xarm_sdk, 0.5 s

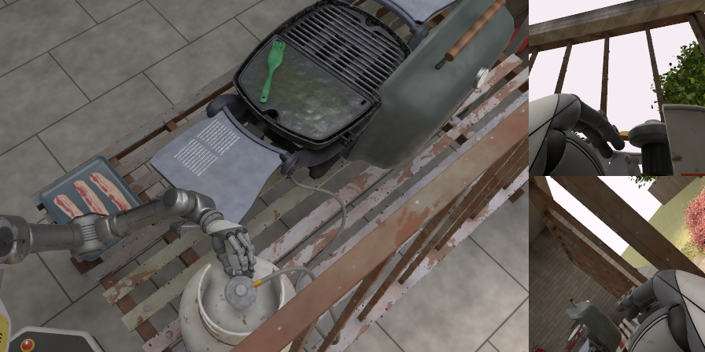R 483 -46 675, 0 100 -7, 100 0 0, 104, tips 9 -10 133, 25 112 135, 7 113 135, -11 113 131. L 638 266 409, 42 -88 -20, -49 -3 -87, 57, tips 13 -14 134, 25 -87 135, 7 -88 135, -11 -44 71. Camera 659 -199 1747, 1 48 -88, 100 7 6
right.set_servo_cartesian([482.8, -45.7, 674.7, -177.7, -86.2, 87.5])
right.set_gripper_position(850)
right.move_thumb(8.8, -9.9, 133.1)
right.move_index(24.9, 112.2, 134.9)
right.move_middle(6.5, 112.7, 135.4)
right.move_ring(-11.4, 113.1, 131.4)
left.set_servo_cartesian([637.8, 266.1, 408.5, -103.2, -26.3, -148.6])
left.set_gripper_position(469)
left.move_thumb(12.6, -14.2, 134.0)
left.move_index(25.4, -87.5, 135.4)
left.move_middle(6.8, -87.8, 135.3)
left.move_ring(-10.8, -43.6, 71.4)

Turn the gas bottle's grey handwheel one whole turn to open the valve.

right.set_servo_cartesian([482.7, -45.6, 674.8, -177.0, -86.2, 86.8])
left.set_servo_cartesian([639.7, 261.4, 407.7, -103.3, -26.3, -148.5])
left.set_gripper_position(280)
left.move_thumb(13.9, -33.7, 131.2)
left.move_index(25.2, -75.9, 134.2)
left.move_middle(6.8, -76.8, 133.6)
left.move_ring(-10.8, -43.6, 70.7)
